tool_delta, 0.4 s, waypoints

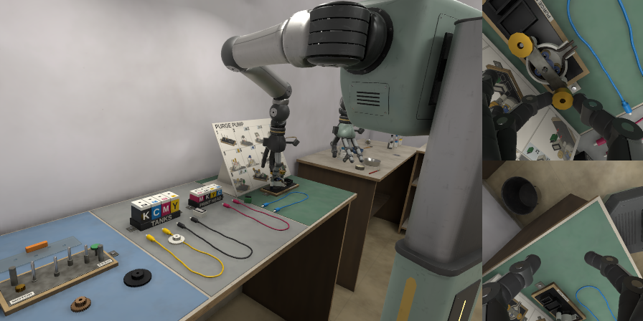R 453 280 1227, -1 100 1, 35 1 -94, 50, tips 0 -35 145, 23 103 129, 0 33 147, -23 101 131. L 154 331 1110, 0 100 1, 17 1 -98, 20, tips 0 20 145, 23 -78 145, 0 -18 147, -23 -78 145. Base. Camera 427, 2 26 97, 100 -7 0

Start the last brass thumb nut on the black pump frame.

R500500500500500500501t500500500i500500500m500500500r500502498 L499501504500500500485t500493498i500500500m500511496r500500500 B500500500
